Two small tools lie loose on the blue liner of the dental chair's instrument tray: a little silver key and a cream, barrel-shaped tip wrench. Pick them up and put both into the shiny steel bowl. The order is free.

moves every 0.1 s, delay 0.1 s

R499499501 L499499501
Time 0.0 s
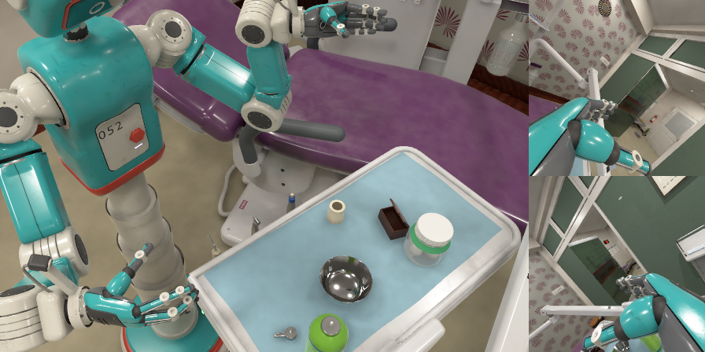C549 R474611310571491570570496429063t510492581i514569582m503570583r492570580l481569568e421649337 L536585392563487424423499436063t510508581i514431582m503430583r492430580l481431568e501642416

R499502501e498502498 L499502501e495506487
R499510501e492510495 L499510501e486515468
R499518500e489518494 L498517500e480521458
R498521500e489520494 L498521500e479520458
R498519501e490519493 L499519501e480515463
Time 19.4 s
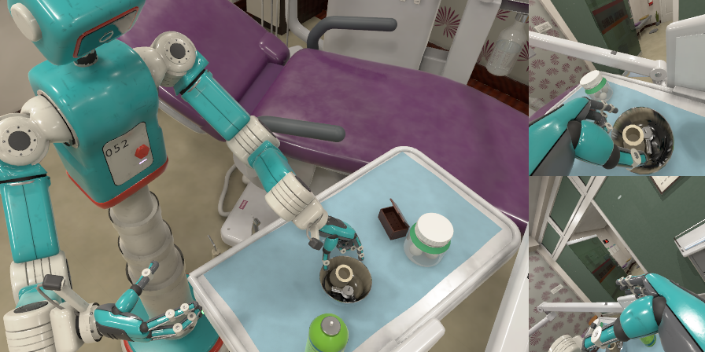C549 R474621310571491570570496429063t510492581i514569582m503570583r492570580l481569568e413659333 L534667348514588454404500471043t510505582i510432582m504472549r493473543l486474539e495657407

L480472523484500495500
L477476527484500495500
L475481528484500495500
L474485528484500495500e493513528
L477488524485500496500e493510526
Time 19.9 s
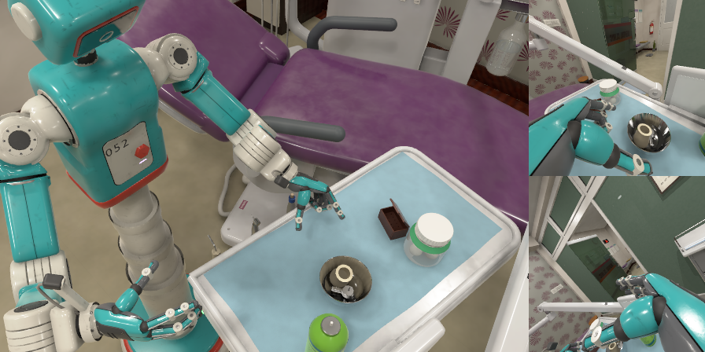C549 R474621310571491570570496429063t510492581i514569582m503570583r492570580l481569568e413659333 L522655361521569431404500471047t510508581i510430582m504472549r493473544l486474539e493664421

L482492519489500497500
L489496512493500498500
L495498506
hold
hold
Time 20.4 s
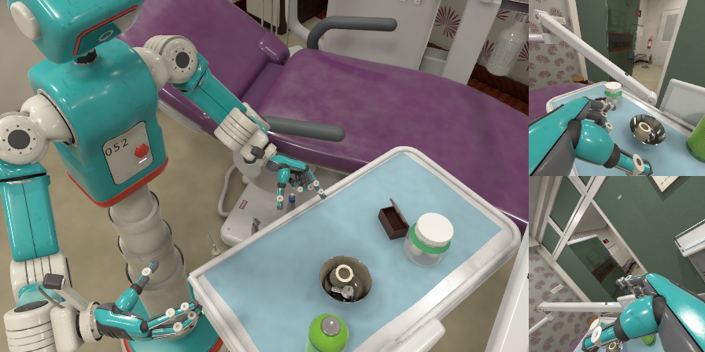C549 R474621310571491570570496429063t510492581i514569582m503570583r492570580l481569568e413659333 L517653366523560423404500471047t510508581i510430582m504472549r493473544l486474539e490667427

hold
L499500501
hold
hold
hold
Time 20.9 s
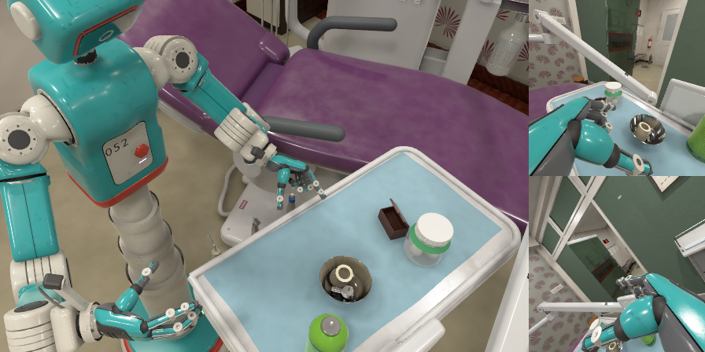C549 R474621310571491570570496429063t510492581i514569582m503570583r492570580l481569568e413659333 L517653366523560424404500471047t510508581i510430582m504472549r493473544l486474539e490667427

hold
hold
hold
hold
hold
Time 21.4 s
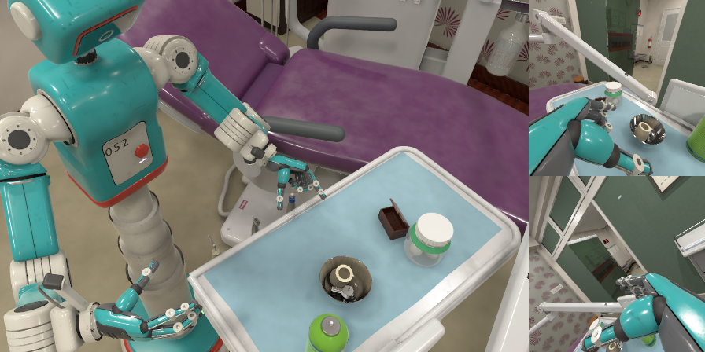C549 R474621310571491570570496429063t510492581i514569582m503570583r492570580l481569568e413659333 L517653366523560424404500471047t510508581i510430582m504472549r493473543l486474539e490667427

done
